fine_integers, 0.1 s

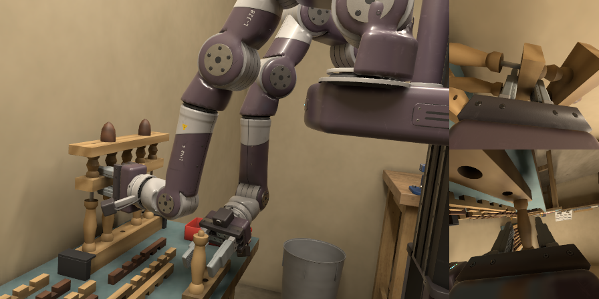R 306 145 76, 22 88 -43, -97 23 -2, 46. L 579 85 190, 97 -26 1, 0 3 100, 28. Base. Camera 97 793 382, 27 -95 -13, -96 -28 9
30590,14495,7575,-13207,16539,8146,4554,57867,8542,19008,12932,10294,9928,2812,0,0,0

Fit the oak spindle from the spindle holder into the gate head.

30845,15930,7392,-13219,16572,8117,4554,57837,8567,19145,12770,10348,9823,0,3,-1,0
